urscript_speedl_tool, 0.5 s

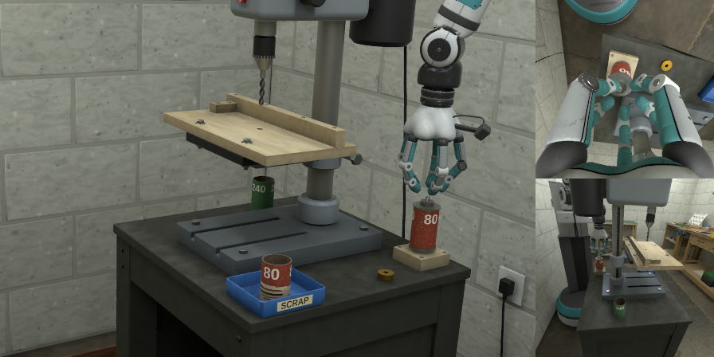R 318 418 1480, 0 100 0, -99 0 11, 35, tips 0 -25 146, 24 -7 146, 15 20 146, -15 21 146, -24 -8 146. Camera 575, 1 28 96, 100 -5 0

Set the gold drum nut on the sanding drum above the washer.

speedl(in_tool([0.074, 0.046, 0.020, -0.03, 0.00, -0.68]), a=5)
rq_move(199)
set_thumb([0.000, 0.000, 0.000])
set_index([0.000, 0.000, 0.000])
set_middle([0.000, 0.000, 0.000])
set_ring([0.000, 0.000, 0.000])
set_little([0.000, 0.000, 0.000])
